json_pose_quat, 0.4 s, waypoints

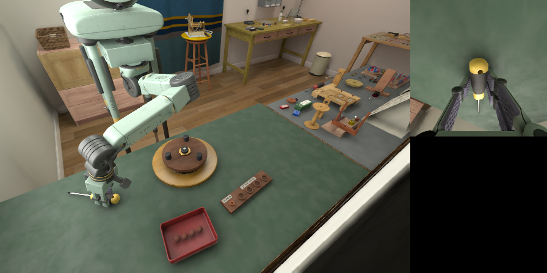R 651 -303 25, -18 -19 -96, 73 -69 0, 32. Base. Camera 1122 -218 619, -61 43 -67, 56 83 2
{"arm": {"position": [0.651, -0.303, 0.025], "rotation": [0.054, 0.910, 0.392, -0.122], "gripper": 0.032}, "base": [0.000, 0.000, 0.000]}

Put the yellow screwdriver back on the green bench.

{"arm": {"position": [0.652, -0.303, 0.025], "rotation": [0.053, 0.911, 0.391, -0.123], "gripper": 0.000}}
